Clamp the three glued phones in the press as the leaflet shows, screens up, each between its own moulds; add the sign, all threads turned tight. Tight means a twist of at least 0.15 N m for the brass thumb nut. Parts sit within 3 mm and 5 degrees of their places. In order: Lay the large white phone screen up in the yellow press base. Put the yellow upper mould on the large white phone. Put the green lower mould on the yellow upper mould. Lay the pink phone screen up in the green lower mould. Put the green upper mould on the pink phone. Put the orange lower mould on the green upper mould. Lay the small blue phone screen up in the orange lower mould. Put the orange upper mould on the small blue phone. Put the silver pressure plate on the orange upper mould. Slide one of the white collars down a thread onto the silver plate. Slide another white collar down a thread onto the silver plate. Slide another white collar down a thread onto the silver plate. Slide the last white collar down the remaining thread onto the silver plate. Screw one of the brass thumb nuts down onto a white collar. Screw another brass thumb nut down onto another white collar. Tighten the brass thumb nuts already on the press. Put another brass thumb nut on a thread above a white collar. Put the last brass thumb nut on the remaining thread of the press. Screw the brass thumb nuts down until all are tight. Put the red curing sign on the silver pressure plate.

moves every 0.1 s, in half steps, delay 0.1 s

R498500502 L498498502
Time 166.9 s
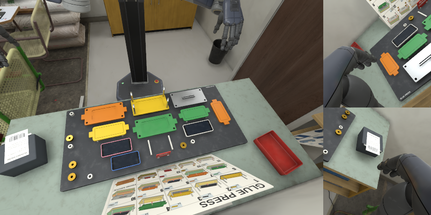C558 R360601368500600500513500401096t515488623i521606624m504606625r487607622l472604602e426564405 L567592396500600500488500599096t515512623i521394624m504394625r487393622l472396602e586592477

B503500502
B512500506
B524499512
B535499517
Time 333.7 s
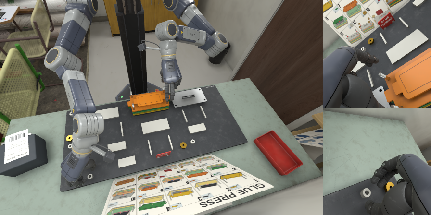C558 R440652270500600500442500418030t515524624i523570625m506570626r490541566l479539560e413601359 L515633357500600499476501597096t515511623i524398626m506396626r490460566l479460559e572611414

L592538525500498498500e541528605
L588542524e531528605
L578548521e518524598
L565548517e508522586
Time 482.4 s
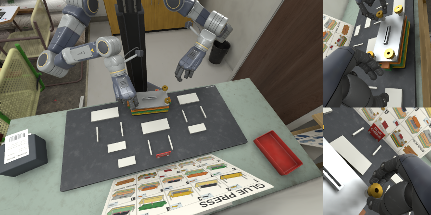C558 R474637341500600500545500411022t515531624i525567625m507570625r490543556l478541551e390617373 L529626371499600500571500571031t515476624i524430625m507430625r490460566l479461560e586612446

Rm500503500 L417524467
Rt500498500i500502500m500499500 L434524475
Rm500497500 L455520484
L475514493
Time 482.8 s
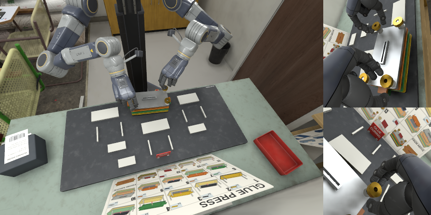C558 R474637340500600500545500411028t514527624i525570626m507571625r490543556l478541551e390617373 L513631364500600500571500571031t515476624i524430625m507430625r490460566l479461560e582612432

Rt500497500i499499500m500499500r500499502l500499501
Rr500498503l500499504
hold
R500500502t501499500r500500502l500500502
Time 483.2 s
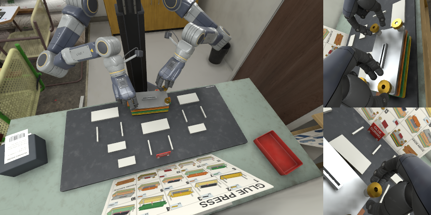C558 R474637340500600500545500411030t514525624i524570626m507570625r490541558l478540554e390617373 L511632363500600500571500571031t515476624i524430625m507430625r490460566l479461560e581613430

hold
Rr500500501l501500500
R501500504 L498498500
hold
L500498502
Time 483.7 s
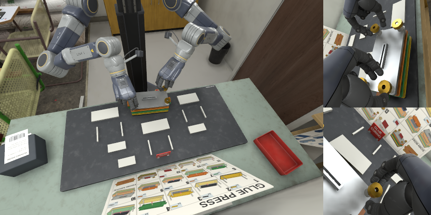C558 R474638341500600500545500411030t515524624i524569626m507570625r490541560l478540555e390617373 L511632363499600500571501571031t515476624i524430625m507430625r490460566l479461560e581613430

hold
hold
R498500502500456500500 L500510502
R498500502500410502500 L500522502
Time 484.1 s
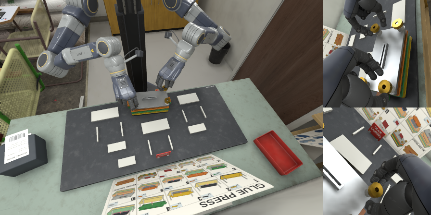C558 R475638341500600500549500413030t515524624i524569626m507570625r490541560l479540555e390617373 L511632363499600500571501571031t515476624i524430625m507430625r490460566l479461560e581613430

R498498502500398500500 L496520499e498502502
R500498502500400498500 L493510495e499496494
R504492497499430496500m500498499e494474489 L498504484
R511488494500472498500 L502502469
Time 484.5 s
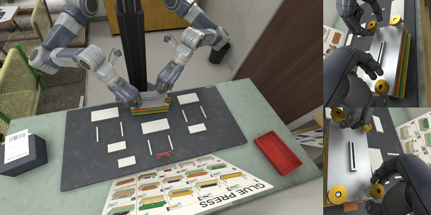C558 R474638341499600500595501468030t515524624i524569626m507570625r490541560l479540555e383614375 L511636362500600500571500571032t515477624i524430625m507430625r490460566l479461560e581614431

R521492503500494500500r500500502l500500501 L495500462
R529498516i500501500m499501501r500500504l500499503 L479498467t500495500
R534498515r500500502 L465498483t501493500
R539498503t501506500r500500502 L458498502t502492500
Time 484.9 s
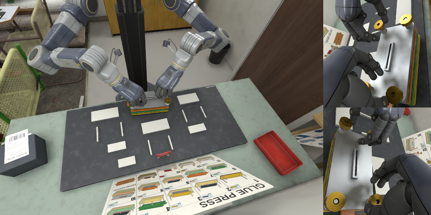C558 R479637342499600500597501474036t515519625i524570626m506570625r490541563l478540557e385611372 L509636355500600500571500571035t512480625i524430625m507430625r490460566l479461560e579612425

R532498483t499507500 L465498523500500500500t504494500
R520498469t498507499 L477500538t505497500
R499500464t496505499 L499502538t504501500
R479500465t495502499e492492499 L519502536t503503500
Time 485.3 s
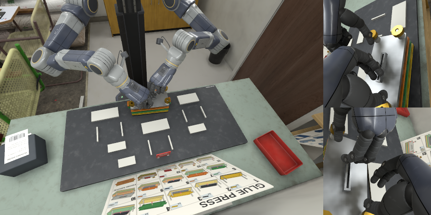C558 R485636338500600500597500474028t517527624i524570626m506570626r490541564l478539558e391610368 L503636359500600500571500571026t516471624i524430625m507430625r490460566l479461560e577613423

R467500482 L531500520t500505500
R460500502t497496501 L539500503t497508501e515496524
R467500521t499495501 L534498483t494508501
R481502537t501492502 L522498467t493505501
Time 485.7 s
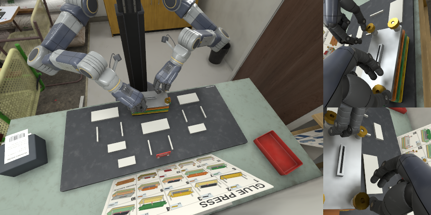C558 R478636335500600500596500474024t511531623i524570626m506570626r490541564l478539558e387610370 L509637362500600500571500571031t521476624i524430625m507430625r490460566l479461560e580614429

R502502542t504492502 L500498460t492500500
R520500540t508496501 L481498464t495495499
R534500526t510501500 L467498482t498493499
R541500506t508506499 L462498503t501493499
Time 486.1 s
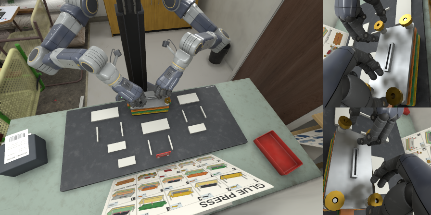C558 R479637342500600500597500474039t512516625i524570626m506570626r490541564l478539558e385612372 L508637355500600500571500571035t511480624i524430625m507430625r490460566l479461560e579613425

R534498485t504508499 L467500521t504495499
R522498469t500508499e522486483 L477500536t506496500
R499498466t498506499e507488491 L498500541t507501501
R477500469t495503500 L517502538t506505502
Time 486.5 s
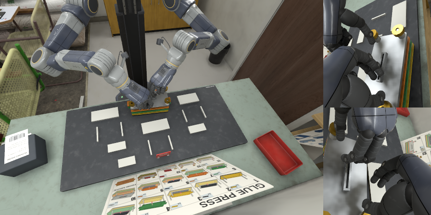C558 R485637338500600500597500474030t521525624i524570626m506570626r490541564l478539558e391610368 L503637359500600500571500571024t512469623i524430625m507430625r490460566l479461560e577613423

R465500483t494500500 L531502522t504508502
R460500500t493495501 L541500502t500510502e514496526
R466502519t496491502 L534500483t497509501
R477504536t499487503 L524500466t493507501
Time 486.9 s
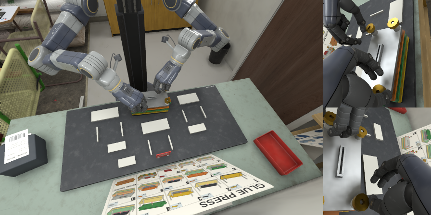C558 R479636334500600499596500473021t512534622i524570626m506570626r490541564l478539558e387610370 L509637362500600500571500571031t522477625i524430625m507430625r490460566l479461560e580614430

R496504543t503487503 L501500462t493501500
R518502544t509490502 L479498467t494496499
R534500528t510498501 L467496482t497492499
R541500506t508504500 L462498501t501490499
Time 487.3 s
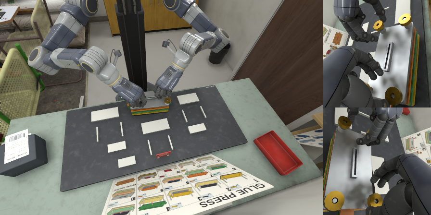C558 R479637342500600500597500474040t512515625i524570626m506570626r490541564l478539558e385612372 L508637355500600500571500571039t511484625i524430625m507430625r490460566l479461560e579613425

R532500485t504508499 L465498521t504491500
R518498469t501510499e520486483 L475500536t508493500
R497498466t497507499e507488491 L496500541t509499501
R477500469t494504499e494496501 L517502538t507504501
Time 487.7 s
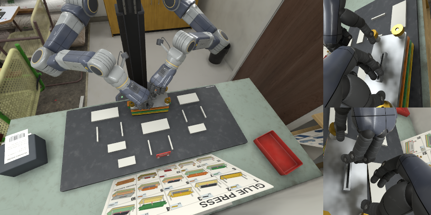C558 R485637338500600500596500474031t522524624i524570626m506570626r490541564l478539558e391610369 L503637359500600500571500570024t513469623i524430625m507430625r490460566l479461560e577613423

R465500481t493500500e481506511 L531502522t504507501
R457502498t492496501e472508516 L540500500t500509501e515496524
R464504519t494491502e471510520 L534500481t497508501
R475504538t498488502e476510519 L522500467t494506501
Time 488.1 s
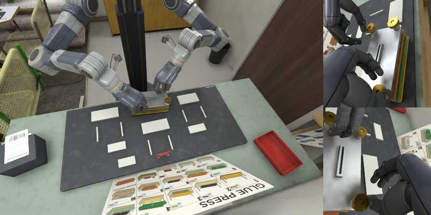C558 R479637334500600499596500473022t513533622i524570626m506570626r490541564l478539558e387610370 L509637362500600500571500571031t523476624i524430625m507430625r490460566l479461560e580614430

R496502545t502488502 L501498462t493500500
R518502542t507492501 L481498466t493495499
R534500526t509499501 L467498482t496491499
R541500506t508505500 L460498502t500490499
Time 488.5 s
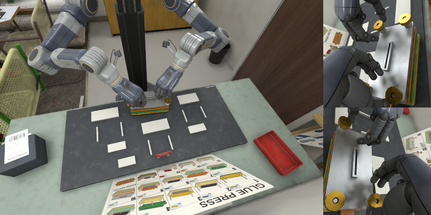C558 R479637342500600500596500474040t511515625i524570626m506570626r490541564l478539558e385612372 L509637355500600500571500571039t511484625i524430625m507430625r490460566l479461560e579612426

R532500485t505509500 L465498521t504490500
R518498469t501511499 L475500536t507494500
R499498466t497509499 L498502541t507499501
R479500467t494505499 L519502536t506503501
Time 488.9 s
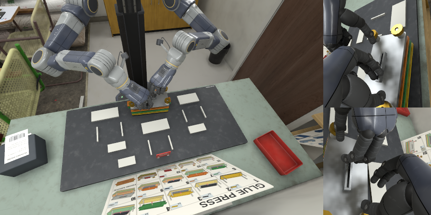C558 R485637338500600500596500474031t522524624i524570626m506570626r490541564l478539558e391610369 L503637359500600500571500570024t513469623i524430625m507430625r490460566l479461560e577613423

R465500481t493501500 L533500520t503507501e517502532
R458502500t493497501e470502516 L539500503t500510502e515496524
R465502521t495493501e468506519 L534502483t496511502
R477502538t499490502e476510517 L524500466t492509501
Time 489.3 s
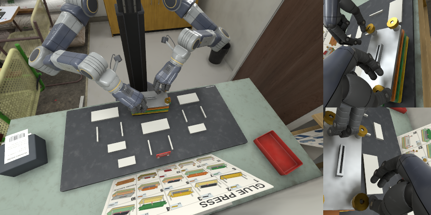C558 R479637334500600499596500473022t512533623i524570626m506570626r490541564l478539558e388610370 L509637362500600500571500571029t524474624i524430625m507430625r490460566l479461560e580614430

R498502543t503489502e490510512 L518498467
R518502542t508493502e504506501 L516498482t492496499
R519500536t510499501e508502497 L506498511t496495499
R510500529t509505500 L493498539t500496499
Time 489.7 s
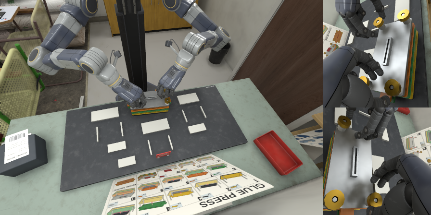C558 R479638342500600500596500474039t511516625i524570626m506570626r490541564l478539558e385612372 L512638357500600500571500571035t514480625i524430625m507430625r490460566l479461560e580613429

R491498505t504506500 L489500538t502497500
R471498478t500504500r500500501l501500501 L495504519
R472502474t498503500r500500502 L499504504500470500500e491518505
R486506488l500500501 L500502500502428500500
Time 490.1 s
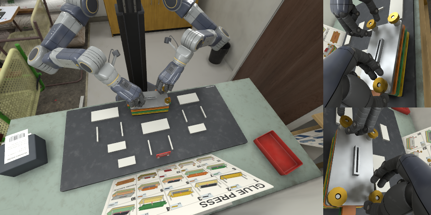C558 R476638340500600500596500474032t517523625i524570626m506570626r490541564l479539558e384612373 L511638363500600500568500573032t515477624i524430625m507430625r490460566l479461560e581615432

R496504501500476500500 L498500502500406500500
R499500504500436500500 L499498504500402498500
R500498502500426500500 L500496502500416500500
R500498500500456498500 L500498498498454500500
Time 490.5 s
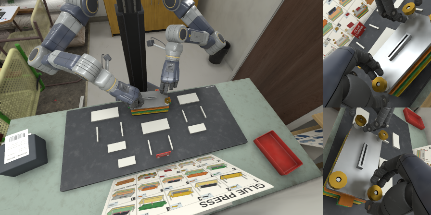C558 R475638340500600500600500504031t515524625i524570626m506570626r490541566l478539559e385612372 L511638363500600501507500600031t515477624i524430625m507430625r490460566l479461560e576619428

R500498502
hold
hold
hold
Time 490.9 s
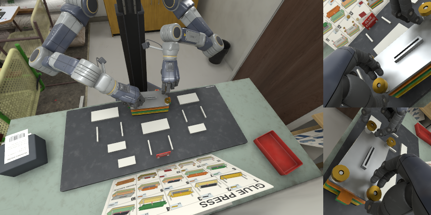C558 R475638340501600500599499516031t515524625i524570626m506570626r490541566l478539559e387611371 L511638363499600500495500600031t515477624i524430625m507430625r490460566l479461560e573620424

hold
R498500500
R498500500 L500500502
hold
